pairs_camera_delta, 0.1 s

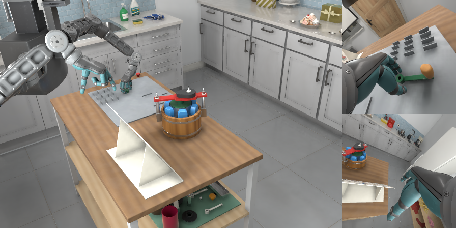R -262 -90 1240, 5 86 51, 99 -9 5, 72, tips 15 -12 123, 16 105 124, 7 44 75, -10 40 66. L -291 -160 2281, 6 86 51, 56 -45 69, 44, tips 15 -17 125, 24 -76 125, 6 -76 125, -10 -40 66. Base. Camera 1035, -6 -86 -51

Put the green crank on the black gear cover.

R: position x=+0 y=+0 z=+0 grip=-1 thumb thumb_x=+0 thumb_y=+0 thumb_z=+0 index index_x=+0 index_y=+0 index_z=+0 middle middle_x=+0 middle_y=+0 middle_z=+0 ring ring_x=+0 ring_y=+0 ring_z=-1 | L: position x=+0 y=+0 z=+0 rotation rx=+0.0 ry=+0.0 rz=+0.0 grip=-1 thumb thumb_x=+0 thumb_y=-1 thumb_z=-1 index index_x=+0 index_y=+0 index_z=+1 middle middle_x=+0 middle_y=+1 middle_z=+0 ring ring_x=+0 ring_y=+0 ring_z=+0 | base forward=+0 left=+0 turn_left=+0.0
